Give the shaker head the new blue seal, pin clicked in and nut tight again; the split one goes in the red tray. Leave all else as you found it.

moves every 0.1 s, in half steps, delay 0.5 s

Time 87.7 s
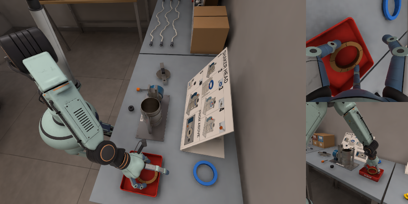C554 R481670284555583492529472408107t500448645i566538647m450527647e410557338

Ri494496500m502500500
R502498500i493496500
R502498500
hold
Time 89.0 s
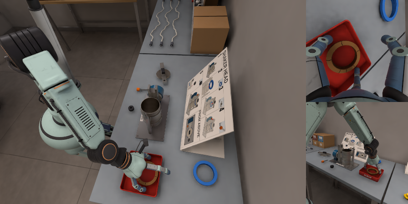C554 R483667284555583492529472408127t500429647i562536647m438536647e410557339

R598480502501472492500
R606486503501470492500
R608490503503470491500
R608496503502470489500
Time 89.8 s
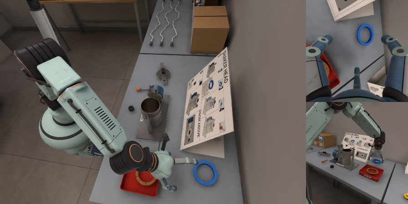C554 R514655285560579511554470421127t500429647i562536647m438536647e422567331

R535506500501490494500
R516504501
R506502501
hold
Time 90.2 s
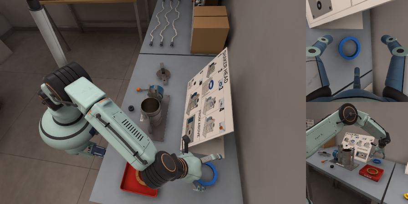C554 R534656286560576524567468433127t500429647i562536647m438536647e433582324

hold
R500500500
hold
hold
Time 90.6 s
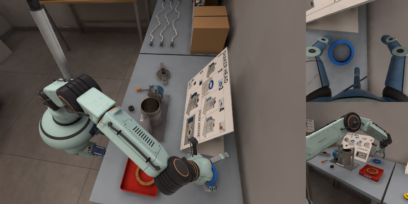C554 R539657286561575527569467436127t500429647i562536647m438536647e436587322

R502508502
R504518501
R504528499
R504534499
R504540501
R504540501
R502530500
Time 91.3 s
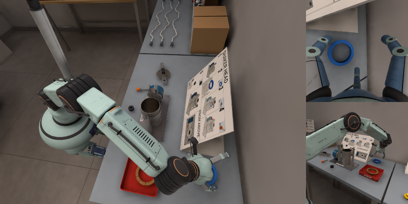C554 R539658286561574527569466435127t500429647i562536647m438536647e436588322

R500520498
R498512500
R498506500
R500502500
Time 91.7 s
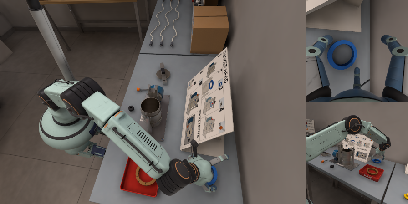C554 R540666286561574527569466436127t500429647i562536647m438536647e438592321

hold
hold
hold
Rt500506501m506496501
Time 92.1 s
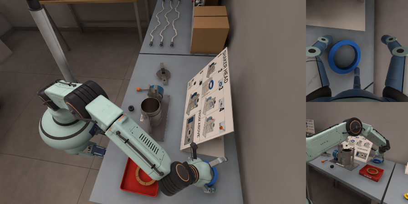C554 R540670286561574527569466435127t500429647i562536647m438536647e439593320

hold
Rm506496501
Rt500504501m505497501
Rt500503500m504498500
Rt500503500
Rm502499500
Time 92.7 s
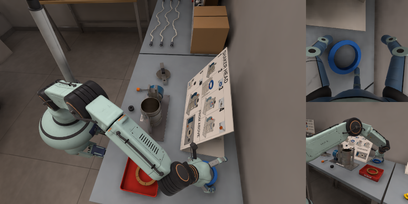C554 R540670286561574527569466435123t500431647i562536647m440535647e439593320

Rt500503500m503498500
Rt500503500
Rt500503500
Rt500504500
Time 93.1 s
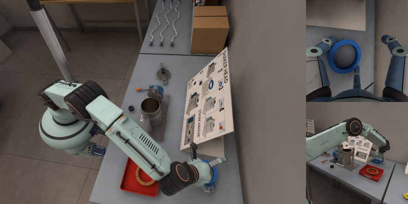C554 R541670286561574527569466435116t500436648i562536647m446531648e439593320

Rt500504500
hold
R500498500
R500494500
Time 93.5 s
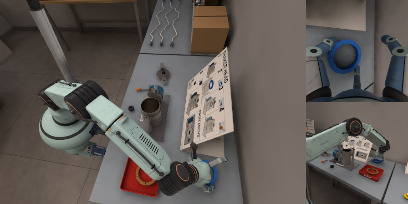C554 R541670286561574527569466435114t500438648i562536647m447531647e439593320

R500486500
R500480500
R500476500
R500476500
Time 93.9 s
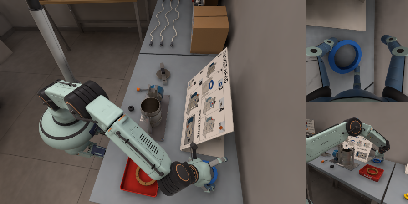C554 R541670286561574527569466435113t500440647i562536647m447531647e439593320

R500480500
R500486500
R500492500
R500496500
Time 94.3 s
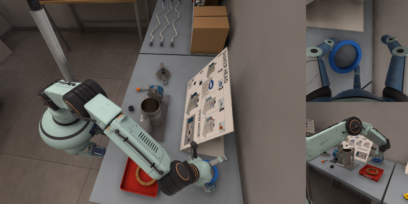C554 R541666286561574527569466436112t500441647i562536647m447531647e438591321

hold
hold
hold
R490492500500498500500
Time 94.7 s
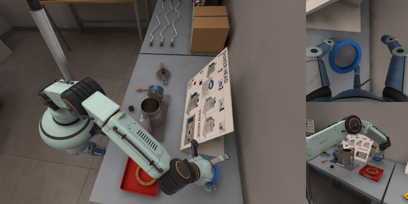C554 R540663286561574527569466435112t500441647i562536647m447531647e438590321

R477484498500496500500
R461474497500494500500
R445464500500492500500
R432450506500488502500
R423440512500486502500
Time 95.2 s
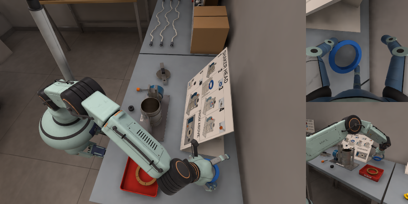C554 R540662286561574527569466436112t500441647i562536647m447531647e438590321

R423438522500486502500
R426434532500486502500
R435434542500486502500
R443436553500486502500
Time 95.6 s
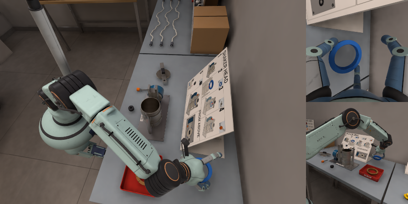C554 R528654287560574530573466440112t500441647i562536647m447531647e430580323

R451438564500486502500
R456438573502486502500
R462444580502486502500
R467450585500484502500
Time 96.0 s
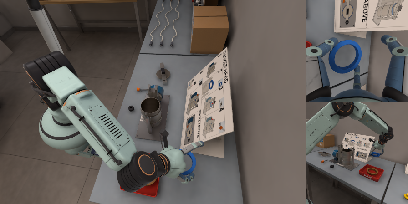C554 R514642292557574535577466446112t500441647i562536647m447531647e422569327

R472454591500484500500
R474460594500486500500
R475470596500486502500
R473480596502486502500
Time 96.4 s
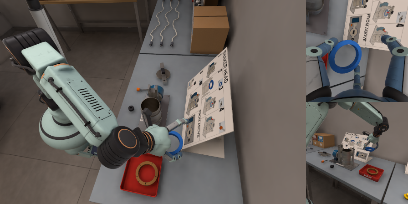C554 R502627309553574541583466455112t500441647i562536647m447531647e410556341

R468498591502486502500
R462514584500486500500
R462530568500488500500
R464542549500490502500
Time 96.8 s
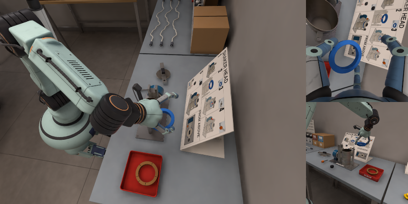C554 R496619330548575546587466464112t500441647i562536647m447531647e401550353

R472544527500492502500
R482540513
R491528506
R496518503500498500500
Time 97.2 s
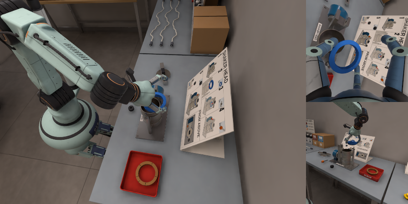C554 R489622348544574550590466472112t500441647i562536647m447531647e393546360

hold
R500502500
hold
hold
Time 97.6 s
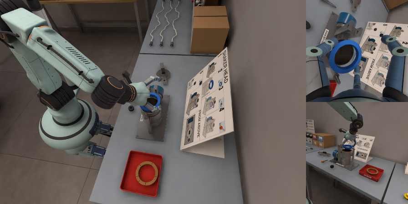C554 R484630352542575552591466475112t500441647i562536647m447531647e392546361

hold
R500502500
R500504500
R500506502
R501508504
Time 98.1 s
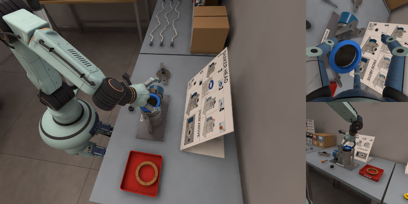C554 R484631352541574552591466476112t500441647i562536647m447531647e393546361

R501510504
R498512502
R498514502
R500514502
R500512502
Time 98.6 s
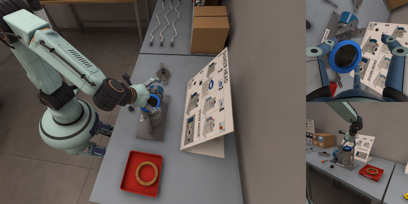C554 R484632353541574552591466476112t500441647i562536647m447531647e393546361

R500510500
R500506500
R500504500
hold
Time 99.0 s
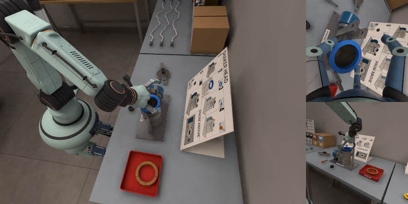C554 R484635353541574552591466476112t500441647i562536647m447531647e394547360

hold
Rm501499500
Rt500501500
Rt500499500i501501500m499501500
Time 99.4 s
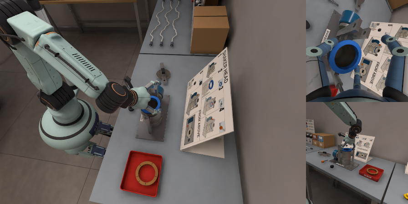C554 R484637353541574552591466476112t500441647i562536647m448531647e395547360

Rt500496500i503502500m497502500
Rt500494500i505503500m495503500
Rt500489500i503502500m491504500
Rt500490500i499499500
Rt500493499i497498500m494502499
Rt500497499m497501499
hold
Rt500499500
Rt500499500
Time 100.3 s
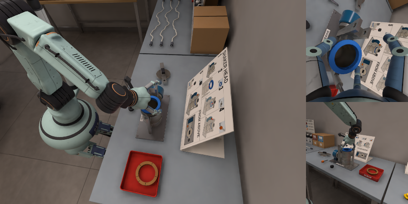C554 R484637353541574552591466476126t500433648i566538647m441535648e395547360

hold
hold
R500498500
R500494500
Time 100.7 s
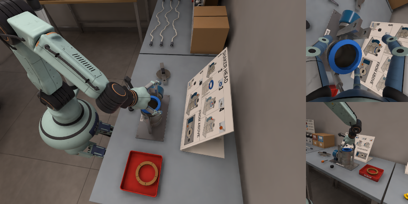C554 R484637353541574552591466476130t500427647i563537647m437536647e395547360

R500486500
R500478500
R500472500
R500470500
R500470498
R500476500
R500484500
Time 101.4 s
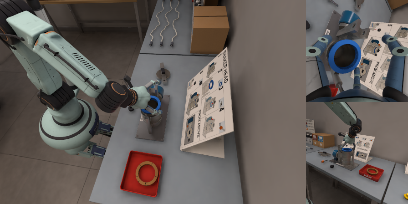C554 R484635354541574552591467476130t500427647i563536647m437536647e394547360

R500494500
hold
hold
R500500500
